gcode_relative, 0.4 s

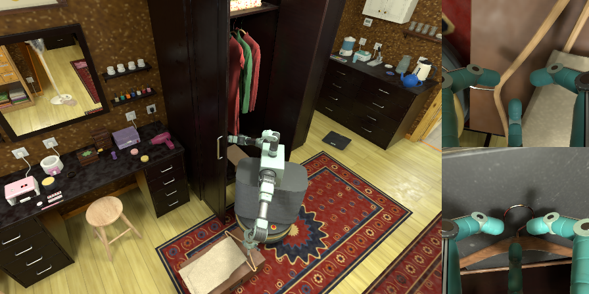R 617 -430 447, 18 -7 -98, 97 16 17, 31, tips 0 -24 133, 21 12 132, -21 12 132. L 107 438 248, -4 -3 -100, 3 100 -3, 40, tips 0 28 133, 24 -14 132, -24 -14 133. Camera 149 1477 2275, 14 -73 -67, -98 -18 0

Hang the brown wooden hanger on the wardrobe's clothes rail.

T1 G91 G1 X3.0 Y3.9 Z-14.4 A0.4 B1.0 C0.5 S32.0
T2 G91 G1 X0.1 Y0.7 Z-13.3 A0.0 B0.0 C-0.2 S40.2
